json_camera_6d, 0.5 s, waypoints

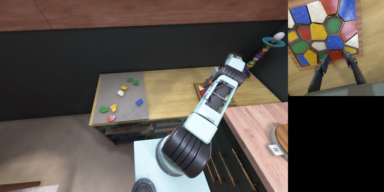R 578 -103 905, -1 50 87, -100 -1 0, 54. Base. Head -6 54. Camera 1541, 0 -58 -81
{"arm": {"position": [0.578, -0.103, 0.905], "rotation": [-0.003, 0.866, -0.500, -1.000, -0.006, -0.004], "gripper": 0.054}, "base": [0.000, 0.000, 0.000], "head": [-0.099, 0.949]}

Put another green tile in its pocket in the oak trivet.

{"arm": {"position": [0.570, -0.115, 0.889], "rotation": [-0.011, 0.866, -0.500, -1.000, -0.013, 0.001], "gripper": 0.054}, "base": [0.000, 0.000, 0.000], "head": [-0.101, 0.946]}
